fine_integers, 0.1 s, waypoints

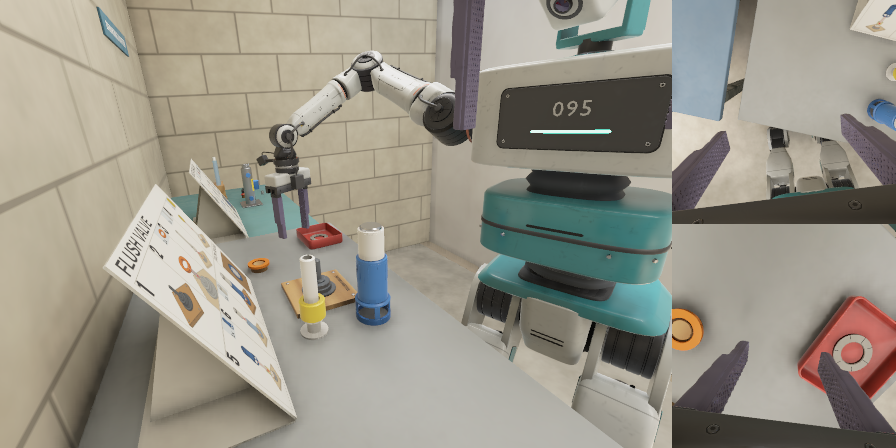R 236 -603 70, -1 0 -100, -99 -13 1, 80. L 437 49 371, 0 0 -100, 0 -100 0, 128. Camera 741 125 383, -64 -70 -33, -72 69 -6
23649,-60348,6992,23572,-20657,-86,8013,43745,4909,37076,-31411,4,-24,12800

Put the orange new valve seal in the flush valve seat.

33877,-59105,7589,23548,-20721,-30,8013,43734,4929,37079,-31419,2,-7,12800
